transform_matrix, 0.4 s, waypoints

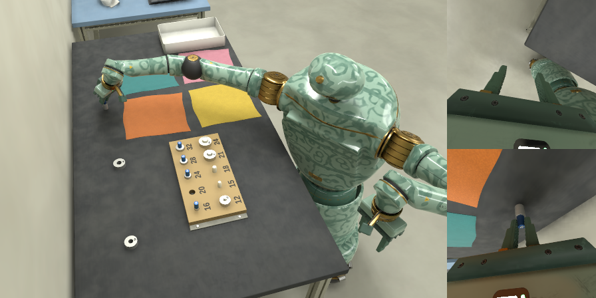R 483 -834 51, 7 -49 -87, 99 14 0, 14. L 460 299 153, -1 1 -100, -34 -94 -1, 57. Base. Camera 1147 353 1078, -53 -44 -72, -64 77 0
right matrix: -0.123 0.990 0.074 0.483 0.860 0.144 -0.490 -0.834 -0.495 0.003 -0.869 0.051; gripper: 0.014
left matrix: 0.940 -0.342 -0.011 0.460 -0.342 -0.940 0.010 0.299 -0.014 -0.005 -1.000 0.153; gripper: 0.057
base: 0.000 0.000 0.000

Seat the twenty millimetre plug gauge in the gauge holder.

right matrix: -0.124 0.990 0.073 0.484 0.860 0.144 -0.489 -0.827 -0.495 0.003 -0.869 0.103; gripper: 0.000
left matrix: 0.940 -0.342 -0.012 0.460 -0.342 -0.940 0.009 0.300 -0.014 -0.005 -1.000 0.153
